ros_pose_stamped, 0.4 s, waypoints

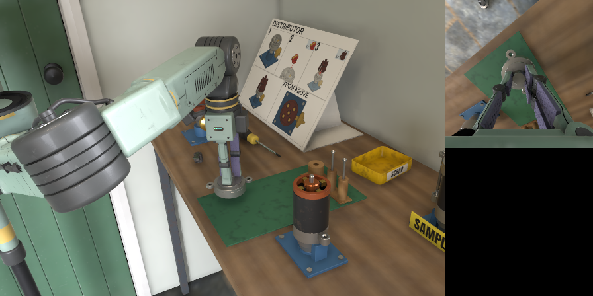R 620 -27 74, 0 0 -100, 48 88 0, 22. Base. Camera 457 -702 497, 20 86 -47, 96 -27 -9
pose: {position: {x: 0.6199, y: -0.0271, z: 0.0741}, orientation: {x: -0.246, y: -0.969, z: 0.000, w: 0.001}}
gripper: {position: 0.0220}
base: {forward: 0.0000, left: 0.0000, turn_left: 0.000}

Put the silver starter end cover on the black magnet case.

pose: {position: {x: 0.6359, y: -0.0629, z: 0.1568}, orientation: {x: -0.430, y: -0.903, z: -0.001, w: 0.000}}
gripper: {position: 0.0001}
